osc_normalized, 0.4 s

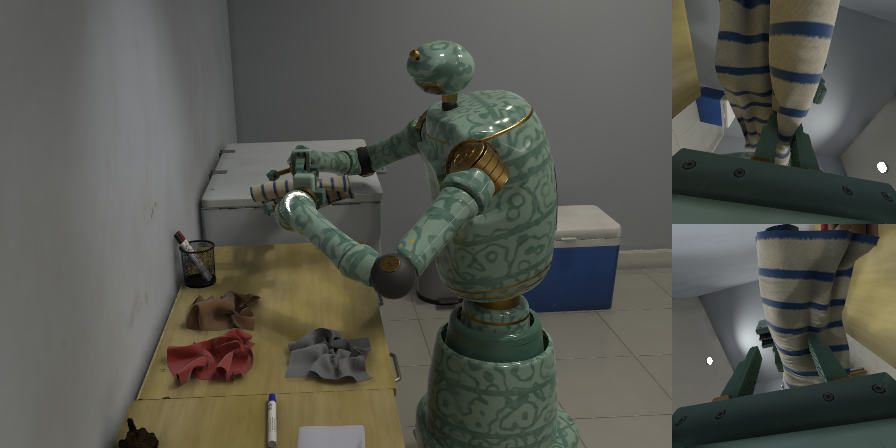R 508 -28 983, 5 100 -1, -1 -1 -100, 59. L 473 10 984, -22 -98 0, 1 0 100, 16. Base. Camera 491 1752 1482, -4 -94 -33, -100 5 -3

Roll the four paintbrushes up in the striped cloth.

[0.013, 0.158, -0.001, 0.000, 0.000, 0.000, -0.07, 0.000, 0.000, 0.000, 0.000, 0.000, 0.000, 0.79, 0.000, 0.000, 0.000]
